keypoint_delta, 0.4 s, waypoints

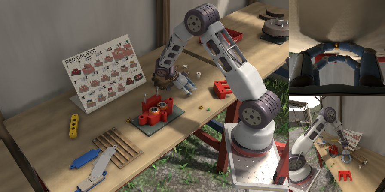R 228 918 1237, 69 71 15, -21 0 98, 10, tips 18 -13 130, 18 13 130, -18 5 131, -18 -7 131. Base. Camera 1752, -3 61 79, 100 5 0

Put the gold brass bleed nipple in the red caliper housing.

R510491502482514506486514486t500502500i500497499m500495498r500503498 B500500500
